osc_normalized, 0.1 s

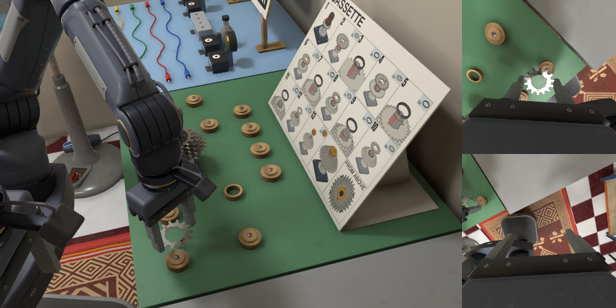R 373 -298 245, 0 0 -100, 0 -100 0, 110. L 444 -25 56, 1 0 -100, -59 -81 -1, 61. Base. Camera 634 -540 665, -12 76 -64, 99 10 -7

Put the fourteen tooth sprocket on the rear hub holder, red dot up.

[0.000, 0.000, 0.000, 0.000, 0.000, 0.000, -1.00, -0.020, 0.138, 0.063, -0.001, -0.002, 0.164, 0.07, 0.000, 0.000, 0.000]
